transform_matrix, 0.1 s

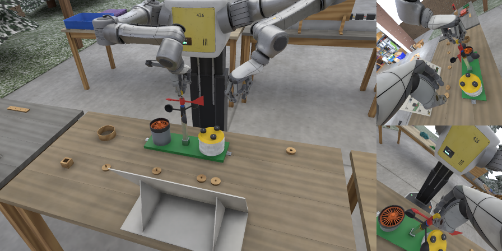R 497 58 303, 0 -1 -100, -100 0 0, 10, tips 16 36 134, 26 62 135, 7 63 135, -11 47 60. L 525 303 322, 0 0 -100, -56 83 0, 24, tips 15 -31 134, 25 -70 136, 7 -71 135, -11 -44 71. Base. Camera 1404 446 847, -75 -30 -59, -33 94 -7
right matrix: 0.003 -1.000 -0.004 0.497 -1.000 -0.003 -0.014 0.058 0.014 0.004 -1.000 0.303; gripper: 0.010; thumb: 0.016 0.036 0.134; index: 0.026 0.062 0.135; middle: 0.007 0.063 0.135; ring: -0.011 0.047 0.060
left matrix: -0.827 -0.562 -0.004 0.525 -0.562 0.827 -0.001 0.303 0.004 0.001 -1.000 0.322; gripper: 0.024; thumb: 0.015 -0.031 0.134; index: 0.025 -0.070 0.136; middle: 0.007 -0.071 0.135; ring: -0.011 -0.044 0.071
base: 0.000 0.000 0.000

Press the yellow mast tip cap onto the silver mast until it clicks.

right gripper: 0.000; thumb: 0.015 0.044 0.132; index: 0.025 0.058 0.134; middle: 0.007 0.059 0.134
left matrix: -0.827 -0.562 -0.004 0.525 -0.562 0.827 -0.002 0.303 0.004 0.001 -1.000 0.322; gripper: 0.023; ring: -0.011 -0.043 0.071
